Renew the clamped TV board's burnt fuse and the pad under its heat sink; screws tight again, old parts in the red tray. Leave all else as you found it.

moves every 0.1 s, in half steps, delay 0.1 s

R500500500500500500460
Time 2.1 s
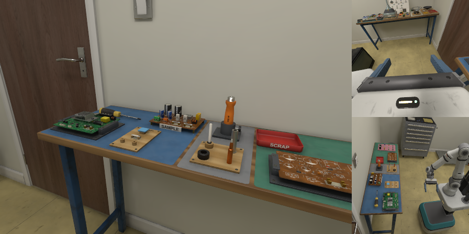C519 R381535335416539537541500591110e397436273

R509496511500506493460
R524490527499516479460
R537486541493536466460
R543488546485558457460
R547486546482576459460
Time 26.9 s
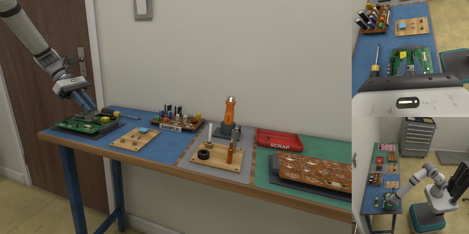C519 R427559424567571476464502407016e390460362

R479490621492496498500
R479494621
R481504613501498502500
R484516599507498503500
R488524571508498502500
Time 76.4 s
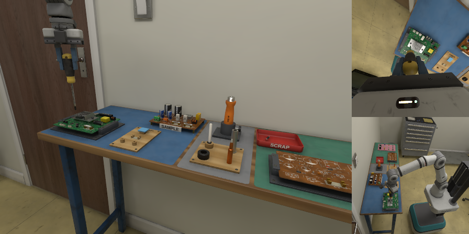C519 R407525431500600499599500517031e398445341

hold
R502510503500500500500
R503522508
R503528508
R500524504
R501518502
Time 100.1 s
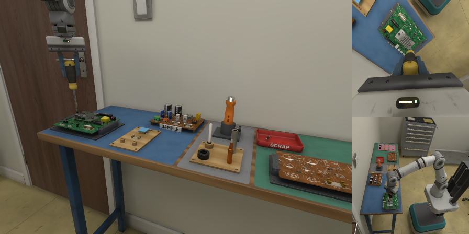C519 R408531432499600501419500442031e398446343

R501504502499374498500
R503504501500374500500
R502504499500382500500
R500504500500422500500
hold
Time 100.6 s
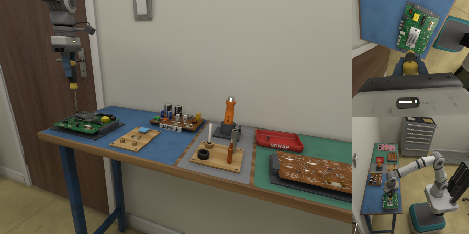C519 R408531432499600500513500401031e398447344

hold
hold
R500494500
R500484500500506500500
R501484497500548500500
R501492497500592500500
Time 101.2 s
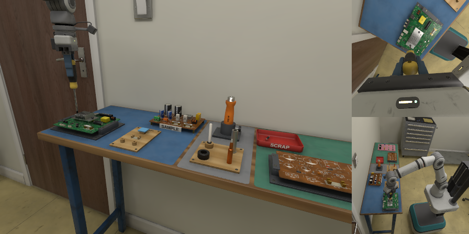C519 R408530432499600500525500403031e398447343

R500498500500618500500
R500498500500622500500
R499498498500624500500
R499498498500624500500
R498500501500624500500
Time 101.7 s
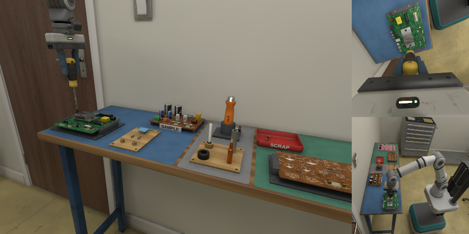C519 R408529432500600500435500424031e398446343

R498500501500624500500
R497500499501624502500
R499498498501624502500
R500498500500624500500
R500498500500624500500
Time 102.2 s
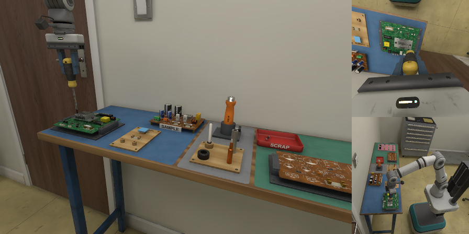C519 R407529432500600501403500523031e398446342

R498500501500624500500
R500498500501624502500
R501500502501624502500
R501500502500624500500
R500500500500624500500
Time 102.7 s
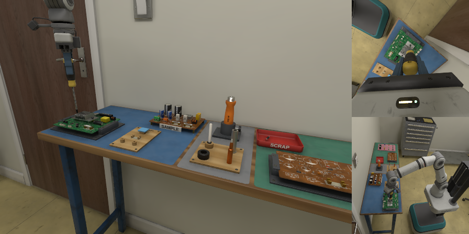C519 R407529432500600500476500597031e398446343

R500498500500624500500
R502498499501624502500
R500500500501622502500
R500504500500622500500
R500506500500616500500
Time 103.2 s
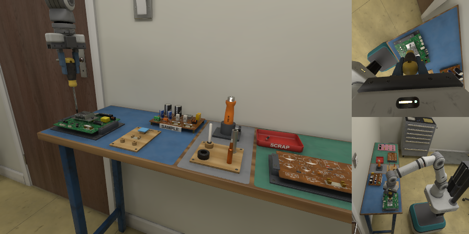C519 R408529432500600500575500566031e398446343

R500510500500576500500
R502514499500524500500
R500510500500458500500
R500506500500406500500
R499504498500380500500
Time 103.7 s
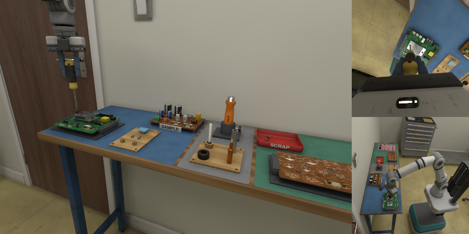C519 R408531432500600500596500528031e398447344

R497504499499374498500
R497504499499374498500
R499504498499374498500
R502504499498374501500
R502504499498374501500
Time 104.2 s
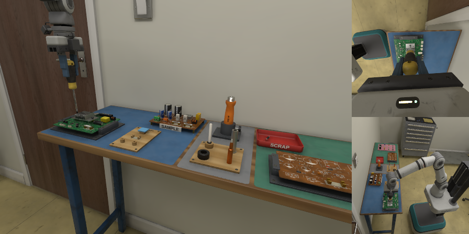C519 R407531432501600500521500598031e398447344

R501504497499374498500
R499504498499374498500
R501504497499374498500
R502504499499374498500
R502504499499374498500
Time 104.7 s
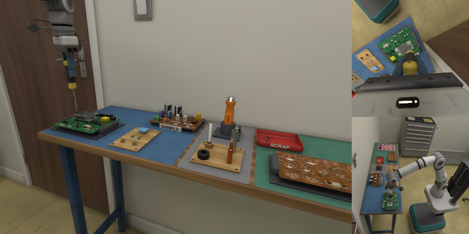C519 R407531432500600501423500564031e398446343

R502504499499374498500
R502504499499374498500
R502504499499374498500
R502504499499374498500
R503504501499374498500
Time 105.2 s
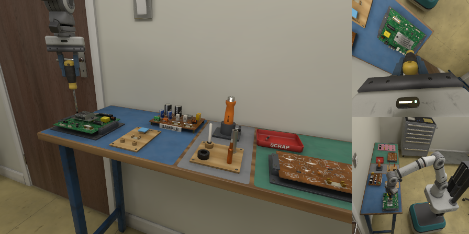C519 R407531432500600501408500461031e398446343

R502504499499374498500
R500504500499374498500
R500504500499374498500
R500504500500382500500
R500504500500424500500
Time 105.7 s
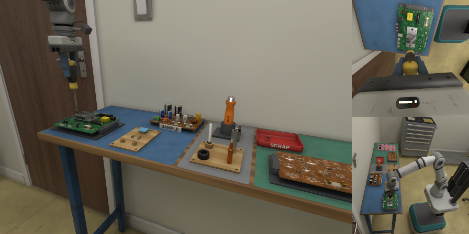C519 R408531432499600500493500400031e398447343

R500504500500468500500
hold
hold
R500494500
R500484500500506500500
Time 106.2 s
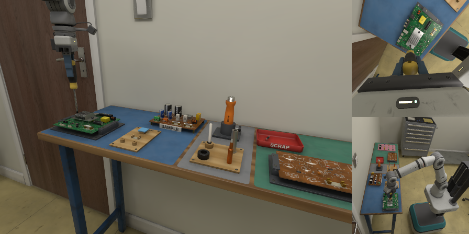C519 R408531432499600500526500404031e398447343

R500484500500548500500
R501490497500594500500
R499498498500618500500
R499498498500622500500
R500498500500624500500
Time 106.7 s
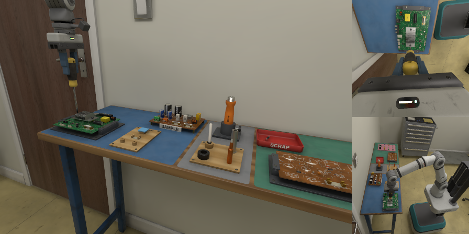C519 R408529432500600500463500407031e398446343

R500500500500624500500
R498500501500624500500
R497500499501624502500
R499498498501624502500
R500498500501624502500
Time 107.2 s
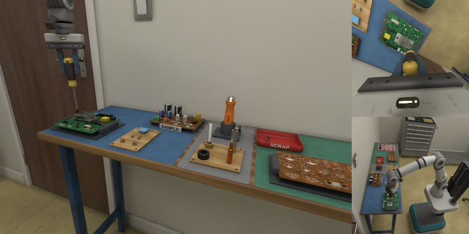C519 R407529432500600501400500491031e398446342

R500498500498624501500
R498500501498624501500
R500500500500624500500
R500500500500622500500
R500498500500622500500
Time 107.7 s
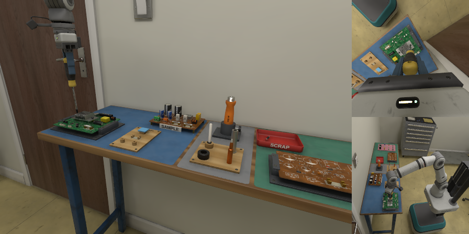C519 R407529432501600500446500584031e398446343

R500498500500624500500
R500500500500624500500
R500500500501624502500
R501500502501624502500
R500498500500624500500
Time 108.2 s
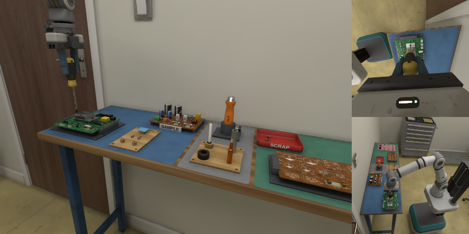C519 R407529432500600500550500587031e398447343

R500502500500624500500
R500506500500616500500
R502512499500576500500
R502514499500524500500
R500510500500460500500
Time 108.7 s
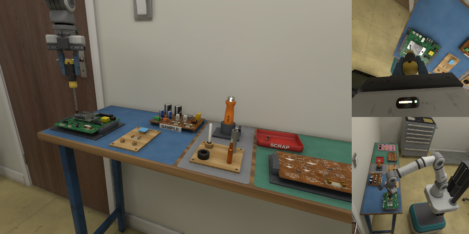C519 R408531432500600500598500517031e398447344

R497504499500410500500
R497504499499386498500
R497504499499380498500
R500504500500380500500
R502504499500380500500
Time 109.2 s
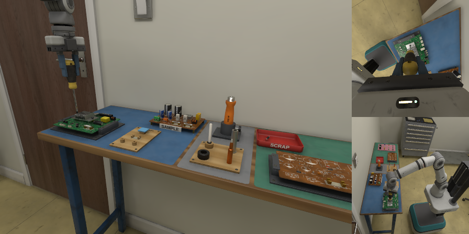C519 R407531432501600500555500583031e398447344

R502504499500380500500
R499504498499380498500
R499504498499380498500
R499504498499380498500
R502504499499380498500
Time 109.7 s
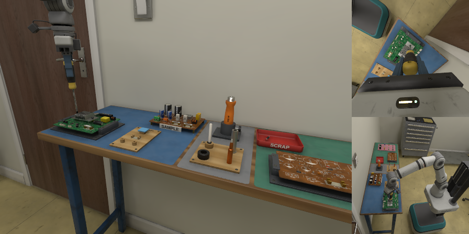C519 R407531432501600501456500590031e398446343

R502504499497380499500
R502504499499380498500
R502504499499380498500
R502504499499380498500
R502504499499380498500
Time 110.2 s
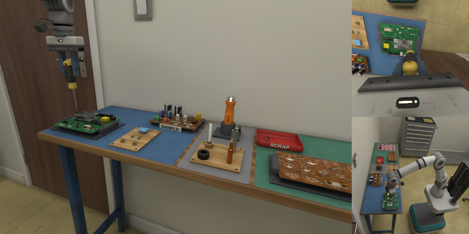C519 R407531432500600501400500507031e398446343

R502504499499380498500
R502504499499378498500
R503504501499378498500
R503504501499380498500
R500504500499380498500
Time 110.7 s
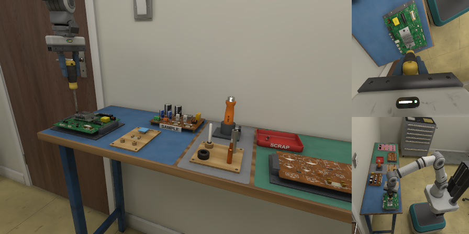C519 R408531432499600501444500417031e398446343

R500504500499380498500
R500504500499380498500
R501504502500380500500
R500504500500380500500
R500504500500380500500
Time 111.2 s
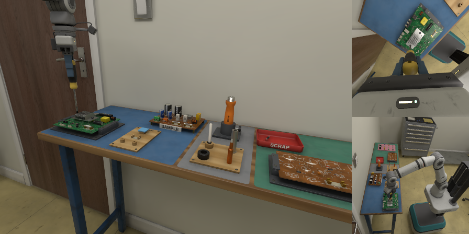C519 R408531432499600500543500410031e398447344

R500504500502380499500
R500504500500386500500
R498504501500426500500
R498504501500468500500
hold
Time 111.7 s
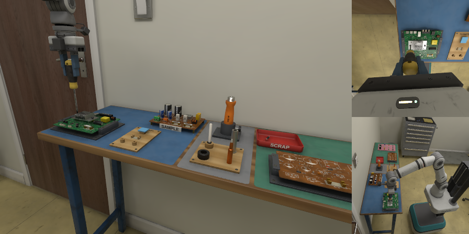C519 R408531432500600500596500472031e398447344

R500504500500498500500
R500502500
R500498500
R500494500
R500486500
R500480500
R500476500
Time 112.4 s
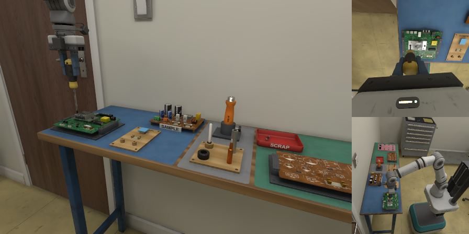C519 R408530432500600500596500473031e398447343

R500472500
R501466502502502499500
R508466509503506498500
R530486529500524488500
R551508551496546479500
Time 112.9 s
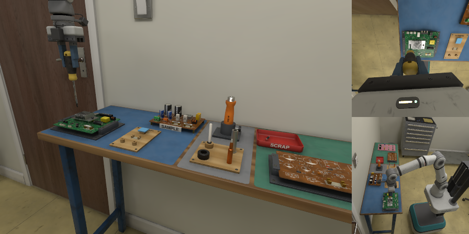C519 R408523433501600501596500471031e398446342

R559522557493564466500
R556522552495576458500
R552520545503580451500
R551522544508580448500
R549526540514576447500
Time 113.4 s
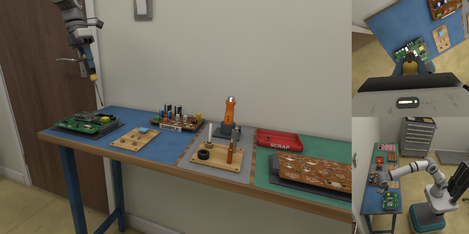C519 R422526445528596490562474426031e398458360

R547528537520574445500
R543532535525572442500
R538538531528570440500
R531552523529564437500
R526564515529556437500
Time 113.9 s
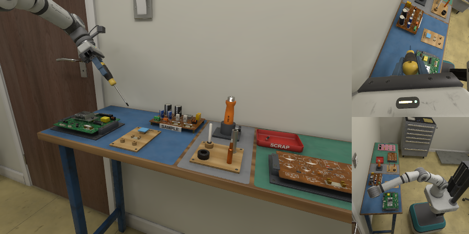C519 R433534455560576476490477403031e395477377

R516578507520538452500
R506586501508522471500
R501572497
R499552498501502497500
R491538501
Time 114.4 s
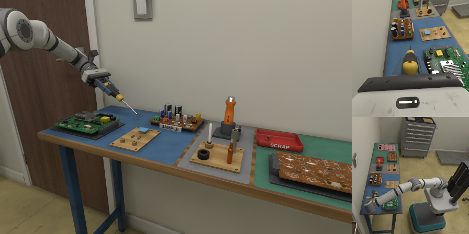C519 R437553457575556464457500410031e393497388

R483540506500500500500
R477550512
R479554511
R484552508
R486548504
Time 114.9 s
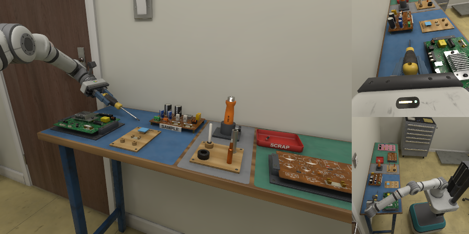C519 R433564459575555464457500410032e390505391

R490540504
R495530503
R498522501
R498518501
hold
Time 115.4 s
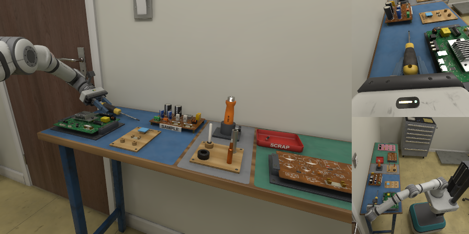C519 R431573460576555464457500410032e389512393

hold
hold
R500502500502500503514
hold
hold
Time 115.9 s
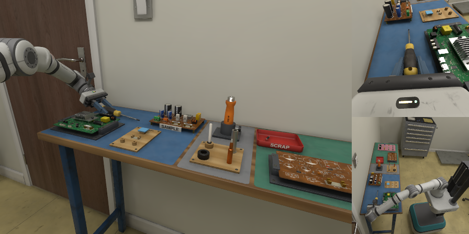C519 R431575460576555464457500410039e389513393

hold
R502494499
R500472500
R500448500500498500512
R499430491499484494500
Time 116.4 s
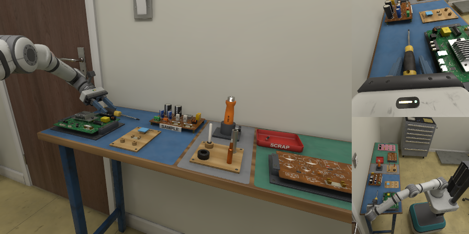C519 R431571460575556464457500410045e389511392

R497428480497468488500
R492440472493450485500
R490462469490438485500
R488478465488428489500
R482484459488418496500
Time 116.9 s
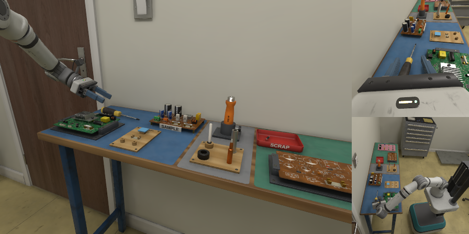C519 R430557454589546494494498400057e385484381

R478488453489412505500
R472496447487410513500
R467500443485412521500
R463502436481414531500
R461502426479422534500
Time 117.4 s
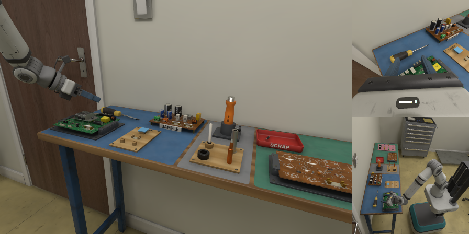C519 R423555442565556552566492426057e388454355

R459502415479434530500
R463504422480452522500
R475506440487472513500
R489506467492490505500
R497504488497498502500
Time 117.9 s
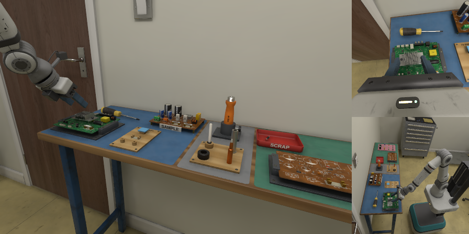C519 R414556424526573563593500462057e395440330

R499502498498500501500
hold
R501500502
hold
R503508505
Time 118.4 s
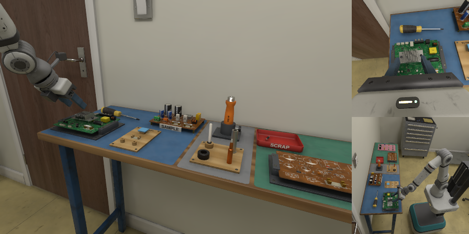C519 R413556423525574562593500462057e395440329

R507524512
R509538518
R510542520
R508534516
R506524513
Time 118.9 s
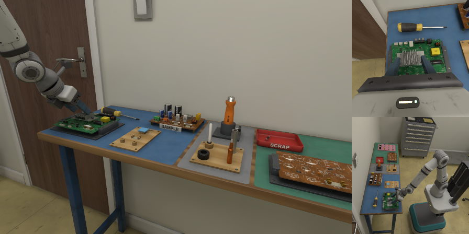C519 R415564427525574562593500462057e396443336

R504514510
hold
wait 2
R499500498500500500492
hold
hold
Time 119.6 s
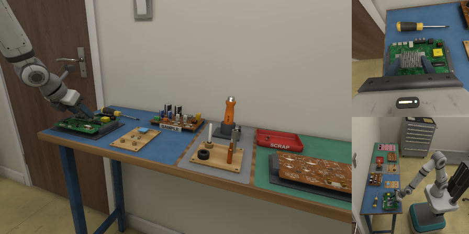C519 R416566428525574562593500462057e397445341

hold
R500500500500500500492
hold
hold
hold
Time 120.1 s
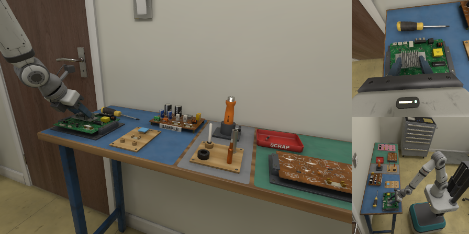C519 R416566428525574562593500462047e397445341

R500500500500500500492
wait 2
R500496500
R500494500
R500492500
R500492500
R500492500
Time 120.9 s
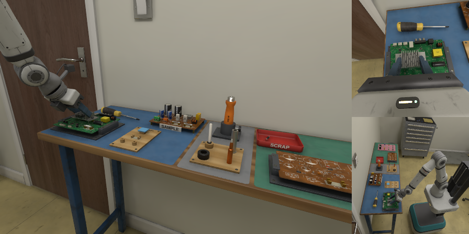C519 R416565428525574562593500462047e397445340

hold
hold
R500498500
hold
hold
hold
